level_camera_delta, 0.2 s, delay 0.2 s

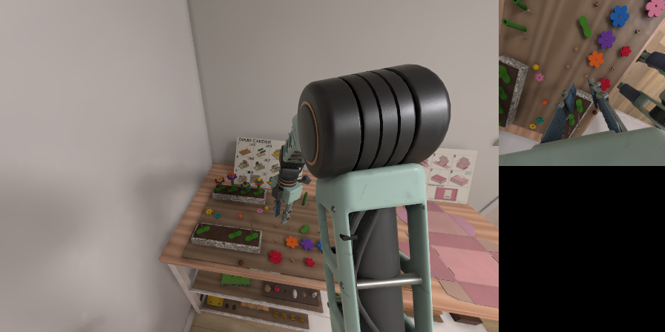R 127 551 431, -1 100 0, 55 0 -83, 31. Base. Camera 720, 0 58 82, 100 0 0

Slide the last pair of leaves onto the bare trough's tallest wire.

R586545521501488500500
